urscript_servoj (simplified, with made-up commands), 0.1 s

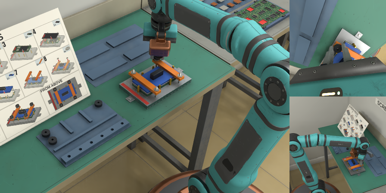R joints 5 -18 121 0 77 -148, 467 -37 64, 0 0 -100, -61 -79 0, 25. Camera -451 742 984, 57 -46 -68, -58 -81 6
servoj([0.0927, -0.3113, 2.1066, 0.0028, 1.3418, -2.5829])
rq_move(196)

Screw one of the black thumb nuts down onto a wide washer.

servoj([0.0935, -0.3104, 2.1058, 0.0033, 1.3420, -2.5843])
rq_move(214)
